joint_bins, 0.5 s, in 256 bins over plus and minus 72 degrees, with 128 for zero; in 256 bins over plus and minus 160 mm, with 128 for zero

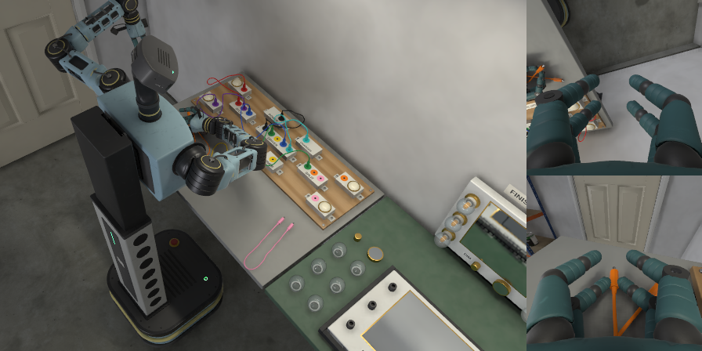R joints 64 -5 -111 63 0 31 152, 326 276 45, -31 92 -25, 95 32 0, 28, tips 19 -22 131, 19 22 131, -19 11 129, -19 -11 129. L joints 108 108 -91 108 92 -100 -109, 336 529 228, 13 -5 -99, 33 95 0, 33, tips 19 25 131, 19 -25 131, -19 -25 131, -19 24 131. Torso joints 687. Base. Camera -440 -940 1500, 45 42 -79, 74 -66 7

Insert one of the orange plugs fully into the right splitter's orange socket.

139 159 140 193 135 72 130 63 128 128 128 128 128 128 128 128 128 128 128 128 128 128 128 128 128 128 128 76 128 128 128 128 128 128 128 128 128 128 128 128 128 128 128 128
